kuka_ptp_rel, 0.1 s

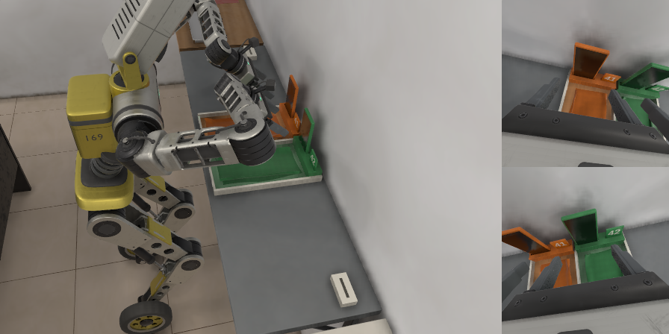R joints 118 28 -105 128 -119 82 104, 449 -65 1003, 75 1 -67, 0 -100 0, 92. L joints 113 39 -100 131 -122 84 96, 452 107 1004, 75 0 -66, 0 -100 0, 91. Torso joints 333. Base. Camera 106 -987 1845, 19 65 -73, 97 -22 6

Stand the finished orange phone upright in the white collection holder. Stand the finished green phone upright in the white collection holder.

END
